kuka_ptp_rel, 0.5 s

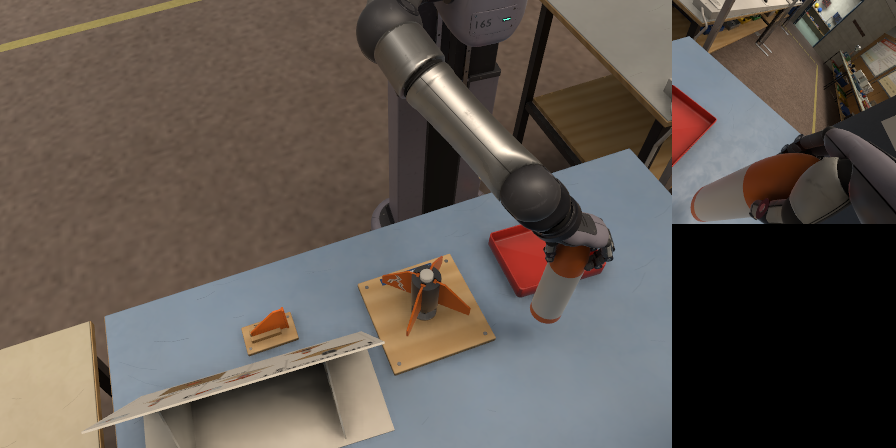R joints 112 23 47 63 -18 -56 -72, 588 -48 1036, -2 0 -100, 14 99 -1, 41, tips 13 11 104, 18 65 106, 3 65 106, -10 58 102. Torso joints 834. Base. Camera 994 -426 1780, -60 6 -80, 21 97 -8

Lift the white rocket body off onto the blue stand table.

PTP_REL {A1 -3.25, A2 -2.84, A3 -8.47, A4 7.12, A5 0.65, A6 23.02, A7 13.75}
GRIP(26.8)
